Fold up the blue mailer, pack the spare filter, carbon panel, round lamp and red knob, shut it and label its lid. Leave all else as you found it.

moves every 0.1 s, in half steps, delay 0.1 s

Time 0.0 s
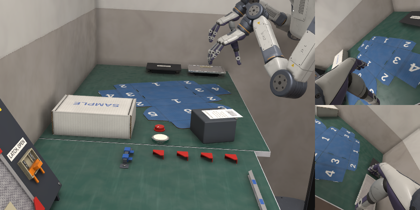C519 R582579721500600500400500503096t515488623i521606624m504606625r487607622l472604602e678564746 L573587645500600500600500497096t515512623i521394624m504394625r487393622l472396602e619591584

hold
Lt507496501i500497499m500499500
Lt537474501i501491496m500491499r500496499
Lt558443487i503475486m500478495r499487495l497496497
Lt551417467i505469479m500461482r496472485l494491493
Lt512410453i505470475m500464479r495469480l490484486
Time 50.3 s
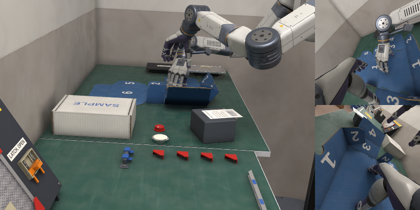C519 R531626663498600498468497405096t516490622i521606624m504604625r488607621l472603603e614584710 L526586629500600504557503418096t515511623i521395624m504396625r487397622l472400604e580553538

Rt501502500
hold
Rm500489502
hold
Rt500501500
Rm500490502
hold
Rt500501501
Rm500491502
hold
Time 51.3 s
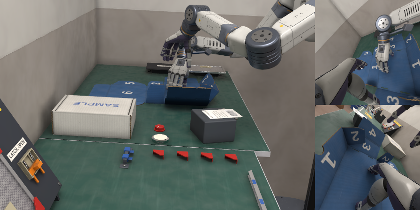C519 R531626663498600498468497405096t516491622i521606624m504605625r488607621l472603603e614584710 L526586629500600504557503418096t515512623i521394624m504394626r487393622l472396602e580553538

hold
Rt500501500m500492502
R505520511 L497506504
R508500529505506495500 L501520510500504500500
R508482551502514500500m500492502e527504523 L504534516498506500500
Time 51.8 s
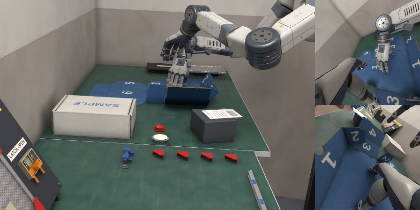C519 R532626665499600499467498406096t516492622i521606624m504605626r488607621l472603603e615585711 L526588630500600504556503417096t515512623i521394624m504394626r487393622l472396602e581553539

R514482577497526504500t499498501 L508540519498508500500
R522488592493532509500t499496500m500504499 L511538521498508500500
R530494599493536509500t499497500m500508498 L512538519498508500500
R536490594491534511500 L510538519498508500500
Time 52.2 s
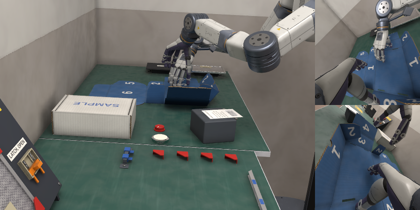C519 R536623682493600495448492415096t515489623i521606624m504602626r488607621l472603603e629586719 L528595634500600502551502414096t515512623i521394624m504394626r487393622l472396602e581556542

R541486588491534511500t500499500 L510540517500508500500
R546484581491534511500e597504522 L508540517500508500500
R551480570491534511500m500501500e598504508 L510538519498508500500
R556476562491536511500 L510538519498508500500
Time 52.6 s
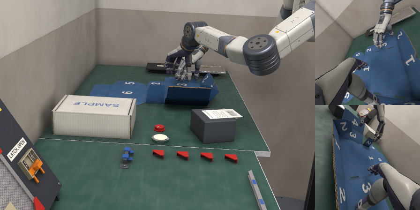C519 R545619699483598492430482431096t515488623i521606624m504606625r488607621l472603603e649587724 L530603638500600501546501411096t515512623i521394624m504394626r487393622l472396602e582559545

R557474551491536511500 L510538517498508500500
R558474541489534509500 L510538517500508500500
R556472529489534509500 L510540519500508500500
R554472515491534511500 L510540519498508500500
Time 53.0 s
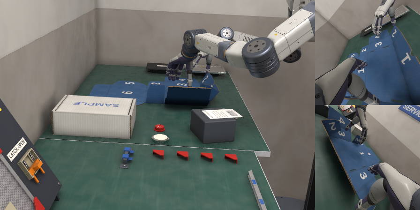C519 R557613707473596490417472452096t515488623i521606624m504606625r488607621l472603603e668587721 L532611641500600501541500409096t515512623i521394624m504394626r487393622l472396602e583562549

R550472500491534511500 L510540519498508500500
R545474486491534509500e568510415 L508536517498508500500
R538478469491536509500e561508404 L508538517500508500500
R529482458491532509500e554500417 L508538517500506500500
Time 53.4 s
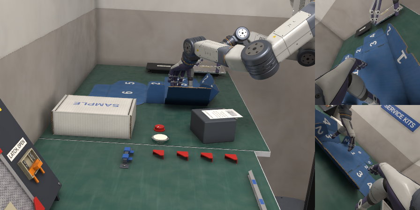C519 R566608705463593492410463476096t515488623i521606624m504606625r488607621l472603603e683588705 L534619645501600499536499407096t515512623i521394624m504394626r487393622l472396602e583565553

R516490470495520507500e533496454 L505538509500504500500
Re510498485 L502534504
R498502500 L500532500
L498526500
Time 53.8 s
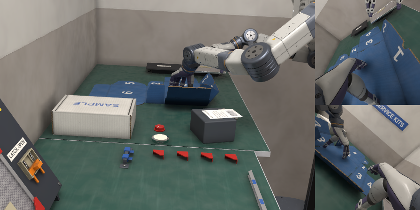C519 R568606701460591493410459485096t515488623i521606624m504606625r488607621l472603603e688587698 L534626647500600500534500406096t515512623i521394624m504395625r487393622l472396602e585567555

L502522498
L501520496
Lm499498501
L500518498494500497500m499497501
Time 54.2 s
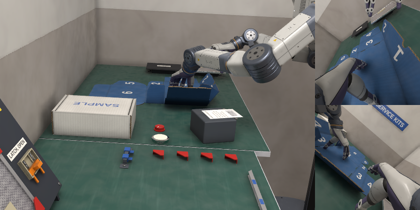C519 R568606701460591493410459485096t515488623i521606624m504606625r488607621l472603603e687587698 L534626647499600502534502406096t515512623i521394624m504395625r487393622l472396602e585568555

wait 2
Lm499496501
Lm499495501
R494502503
hold
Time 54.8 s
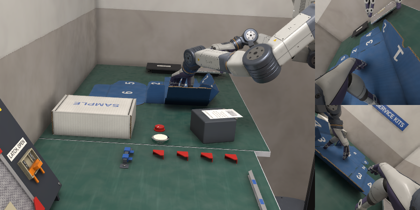C519 R568606701460591493410459485096t515488623i521606624m504606625r488607621l472603603e687588698 L534626647498600502534502406096t515512623i521394624m504396625r487393622l472396602e585568555

R494504503 Lm499494500
Lt499500499
Lm499493500
hold
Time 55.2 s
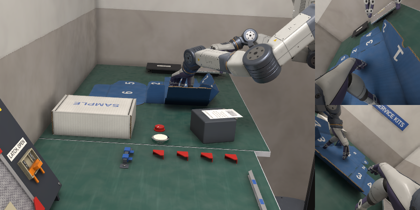C519 R567606701460591493410459485096t515488623i521606624m504606625r488607621l472603603e687588699 L534626647498600502534502406096t515512623i521394624m504395625r487393622l472396602e585568555

Lt500499501
Ri498500500m500487500r500495501 Lt501500501m499493500
Ri496499500m500460490r500469499l501486505
Ri495499500m501443466r501440477l505455501
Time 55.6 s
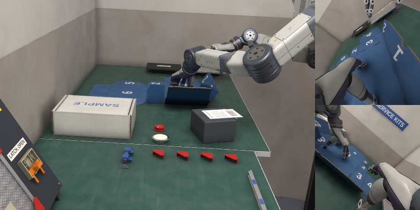C519 R567606701460591493410459485096t515488623i520606624m504599626r488604622l472603603e687588699 L534626647498600502534503406096t515512623i521394624m504395625r487393622l472396602e585568555

Ri496500500m502453452r502441451l507438477
Rm502477460r502467451l505452453 Lm499493499
Rm501494480r501491470l502480457
Rm501499494l500499477 Lt500501499m499493499
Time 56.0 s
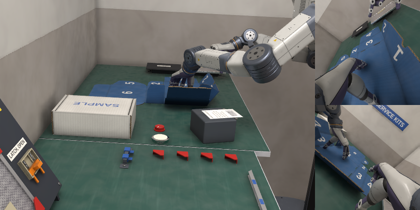C519 R568606701460591493410459485072t515488623i516605624m506544578r490540574l479538574e687588699 L534626647498600502534502406096t515512623i521394624m504393625r487393622l472396602e585568555

Rr500500498l500501493 L500518498
Rm500500499r501500498l500501497
Rt500516501i500488501r500501496 Lt501500500m499498501
R498506500t500517500l501500499e504494514 Lt501498501m499500501
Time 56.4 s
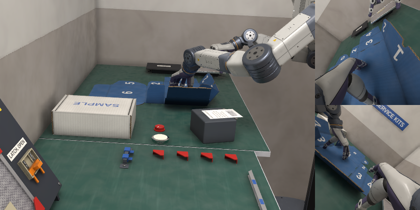C519 R567606701460591493410459485071t515488623i516604624m506544575r490540569l478539560e687588699 L534626647499600501534502406096t515513622i521394624m504389624r487393622l472396602e585568555

R498508500t500515498i500488500e507492521 Lt501496502m499501502
R498510502t500510492i500489489r500500499e507492523 Lm500502502
R496508502t500512484i500487484e504494516 Lt501496501m500503502
R496508502i500489484e503496508 Lt501496501m500504502
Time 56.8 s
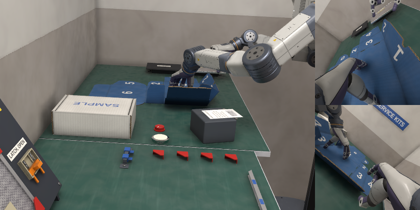C519 R568608702460591493410459485037t516511617i516582617m506544574r490540566l479539560e688586703 L534626647499600501534502406096t515511623i521394624m504389625r487393622l472396602e585568555

R498508500t500506493i500496496 Lm500505502
R498508500t499505498i500496499m500500499r500500498l500500499 Lt501496501m500506502
R498508500t500502498i500497498m500500499r500500499l500501500
R498508500t500503499i500497498 Lt501497500m500507502
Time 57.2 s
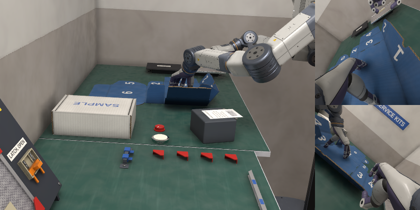C519 R568609701460591493410459485027t515518609i516576611m506544574r490540566l479539559e688586703 L534626647498600502534502406096t515511623i521394624m504389625r487393622l472396602e585568555

R498508500t501509498i501491497m500500497r500500498l500501498 Lm500508502
R498508500t501501499i501498499m500500501r500500501l500499500 Lm500509502
R498508502t501498499i500502499l500499501 Lt500497501
R498508502l500500501 Lm500510502
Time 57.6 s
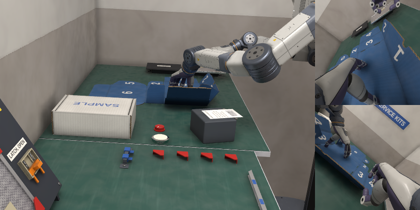C519 R568610701460591493410459485020t516523607i517571607m506543573r490540565l479539559e689586703 L534626647499600501534502406096t516510623i521394624m504390625r487393622l472396602e585568555

R498508500l500500501 Lm500510502
R498508500 Lt500497500m500510502
R498508500 Lm500511502
R498508500
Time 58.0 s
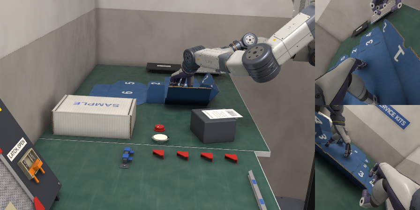C519 R568611702460591493410459485026t517519606i516575608m506544574r490540566l478539560e689586703 L534626647499600502534502406096t516511623i521394624m504391625r487393622l472396602e585568556

R498508500 Lt500497501m500512502
Lt500497501
Lm501513502
hold
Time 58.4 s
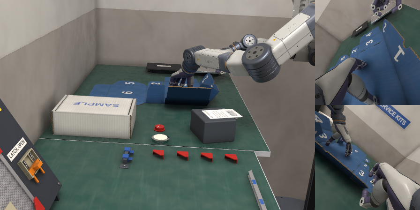C519 R568612702460591493410459485026t517519606i516575608m506544574r490540566l478539560e689586703 L534626648499600501534502406096t516510623i521394624m504392625r487393622l472396602e585567556

Lm501513502
Lm501514502
hold
R498500498
R500500498 Lt499497501m500514503
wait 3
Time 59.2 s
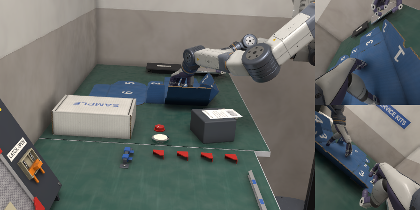C519 R568612701460591493410459485026t517519606i516575608m506544574r490540566l478539560e689585703 L534626648498600502534502406096t515509623i521394624m504394625r487393622l472396602e585568556

Ri502498501
Ri503495503 Lt500498500m501512502
Ri504490496
Ri503490496
Ri503490496
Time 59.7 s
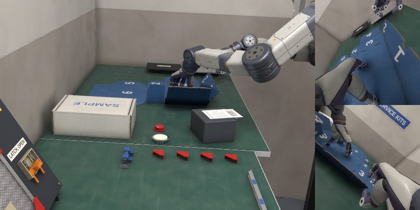C519 R568612701460591493410459485022t517519606i520568607m506544574r490540566l478539560e689585703 L534626648498600502534502406096t515509623i521394624m504394625r487393622l472396602e585568556

Ri502491495 Lt500498501
Ri501491494
Ri500492494
Ri499492494 Lt500498500
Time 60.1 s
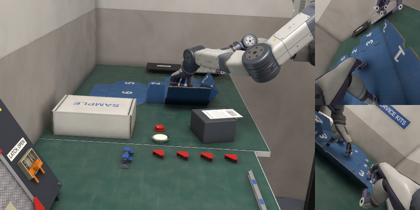C519 R568612701460591493410459485017t517519606i522556600m506544574r490540566l478539560e689585703 L534626648498600502534502406096t515509623i521394624m504394625r487393622l472396602e585568556

Ri499493493 Lt500499500
Ri499493493
Ri499494493 Lt500498500
R498500500i499495493 Lm501511502
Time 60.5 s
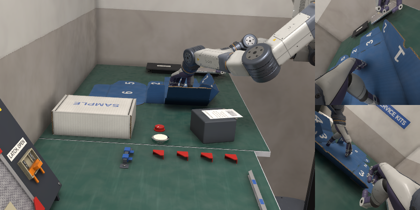C519 R568612701460591493410459485012t517519606i521547592m506544574r490540566l478539560e689585703 L534626648498600502534502406096t515509623i521394624m504394625r487393622l472396602e585568556

Ri500495492
Ri500496492 Lt500498501
Ri500496492 Lm500511502
Ri499497492
